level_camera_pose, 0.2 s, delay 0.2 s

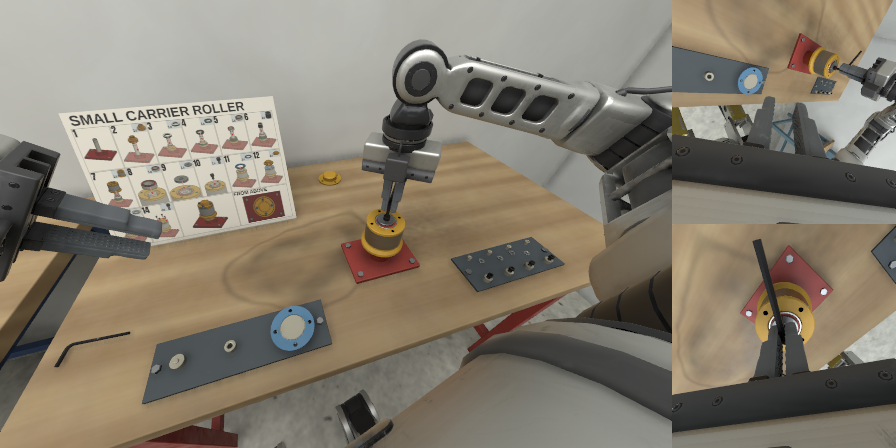R 102 269 329, 0 100 0, 94 0 -35, 6. L -210 180 162, 63 71 32, 63 -71 32, 22. Base. Camera 420, 0 70 72, 100 0 0
R526567332500600500594500465006 L447545291563571532563429532022 B500500500

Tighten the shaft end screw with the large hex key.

R526567332501600500576499436006
